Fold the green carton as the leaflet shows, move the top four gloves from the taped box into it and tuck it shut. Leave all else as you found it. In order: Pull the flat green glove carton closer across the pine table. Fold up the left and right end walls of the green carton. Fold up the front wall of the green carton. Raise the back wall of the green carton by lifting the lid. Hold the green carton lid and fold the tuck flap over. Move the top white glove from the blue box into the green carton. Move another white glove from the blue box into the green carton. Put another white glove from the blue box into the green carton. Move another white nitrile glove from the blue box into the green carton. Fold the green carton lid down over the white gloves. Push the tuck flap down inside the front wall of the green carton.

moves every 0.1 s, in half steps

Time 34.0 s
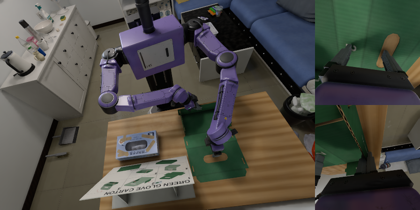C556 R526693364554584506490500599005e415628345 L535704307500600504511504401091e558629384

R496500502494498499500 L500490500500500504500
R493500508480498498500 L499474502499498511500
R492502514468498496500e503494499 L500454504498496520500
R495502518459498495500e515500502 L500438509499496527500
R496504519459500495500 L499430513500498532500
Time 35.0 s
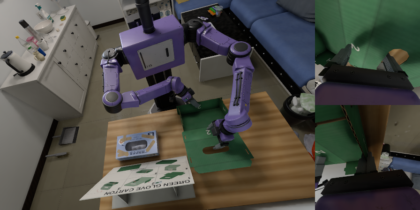C556 R524694369557579478489535593005e420628346 L534687313467594503512507401091e573626392

R502498485530500503500 L496498519497500517500
R500498479535500504500 L495500520496500519500
R503498479538500506500 L496504523492498514500
R503500479541502505500e480502498 L498508524489500507500
R504500481535502504500e487508499 L496502528486500501500
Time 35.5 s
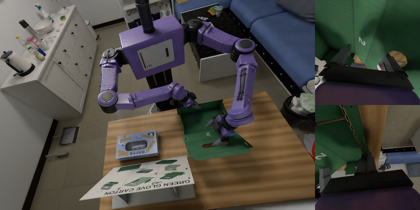C556 R525693365555584501488506599005e416626345 L534687318458591497512502401091e580628398

R502500488521502503500e493512500 L496488532480500498500
Re496504500 L495476536474500497500
L494476543468500496500
L494480543465500496500
L492486542465500496500
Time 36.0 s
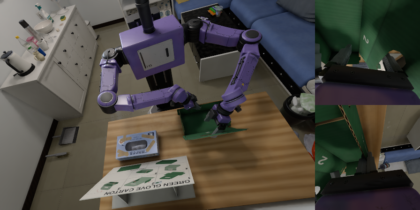C556 R525693364554584506489500599005e415627345 L533683326461589476512479403091e591626412

L494492538468502496500e533508567
L493496537472502496500
L494498535479502497500
L495498534484500500500
L495500529490500501500
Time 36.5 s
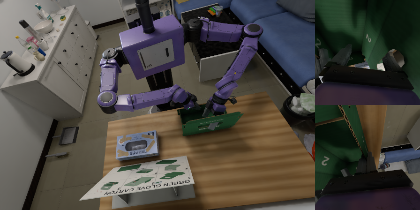C556 R525693364554584506489500599005e415627345 L532682334463583459511460409091e597627426

L495502525493500500500
L496504523
L496506523498500499500
L497508521
L496510519
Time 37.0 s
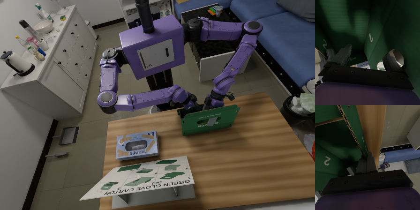C556 R525693364554584506489500599005e415627345 L531682339463582456512457411092e599627431

L497510517
L498510512
L499508506504502500500
L499504497503504502500
L500500491497504505500
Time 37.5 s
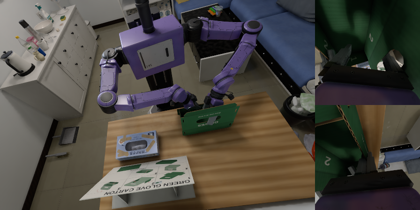C556 R525693365554584506489500599005e415627345 L531682339463581455511455411092e599627432

L499498490487506506500
L500492493480508507500
L500486500474508508500
L504476509472510509500
L510470519473510510500
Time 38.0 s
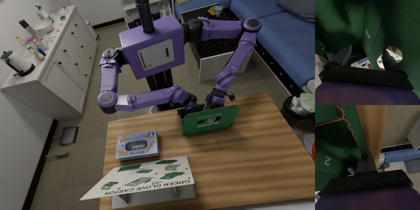C556 R525693364554584506489500599005e415627345 L531680339456571445510443418091e600628438

L522462533485512514500
L537456549501512519500
L552454558517514523500
L562454556529514526500
L560460544528512523500
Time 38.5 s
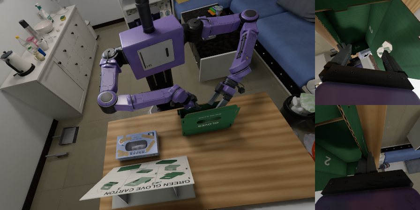C556 R525693364554584506489500599005e415627345 L540671349442565451511446416091e602624454

L544472528521510516500
L527484513510506510500
hold
hold
hold
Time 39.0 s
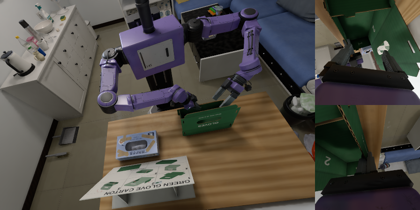C556 R525693364554584506489500599005e415627345 L547667352435564459511455412091e601623456

hold
R500500500500500500531 L526484492514500503460
R500494500 L553468484526502508460
R501456498 L573456477534502513460
R503414495499498497500e490456497 L576454476536504514500e499504437
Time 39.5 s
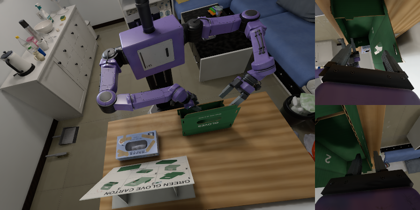C556 R525689364554584506489500599036e415625345 L556662349431566470512469406091e602623451

R509384484499498495500e485448498 L576452476536502514500e498504455
R515378474499498490500e487454499 L573452477536502514500e496504459
R522380462498500487500e490460501 L570456466532502512470e490494413
R527382453497500485500e490470501 L559464453529504510500
R529384450498500483500e496470502 L527490441519502506500
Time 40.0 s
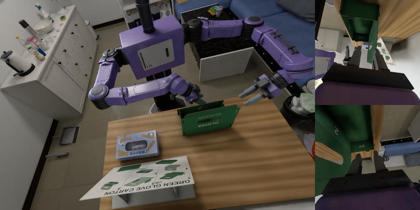C556 R529662357561579505488503599036e412615345 L571652342425565487512494401037e600622434

R533386447497498482500e501474503 L493514440
R538390441497498482500e512482502 L468534456
R545400434496500484500e529490502 L457538475
R555422421496500486500e542500503 L462534490
R564442412498500487500e559504506 L473524494
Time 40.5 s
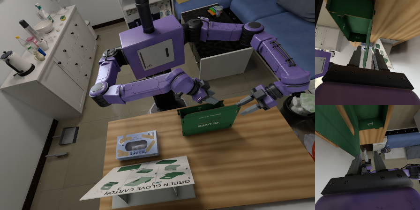C556 R539640341570571504488507599036e416612345 L564659335424564489512497401037e597624424

R571458405498500487500e573514509 L488512498500500500500
R571474405498500487500e580518513 L494506499
R553508427e562526512
R533536454499502495500
R514544480
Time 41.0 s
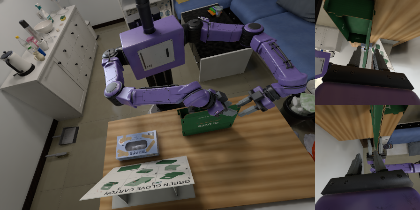C556 R551640325574567504488508599036e430616348 L563660334424564489512497401037e597625424

R504536493
R499520497
hold
hold
hold
hold
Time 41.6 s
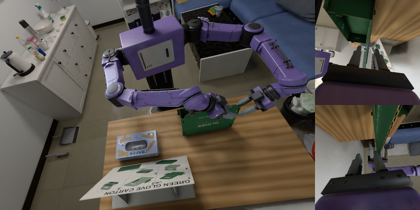C556 R551643325574567503488509599036e430618348 L563660334424564489512497401037e597625424

L498498499500500500464
R499500497 L499498497
R498500499500498500500
R499500502
R498500515
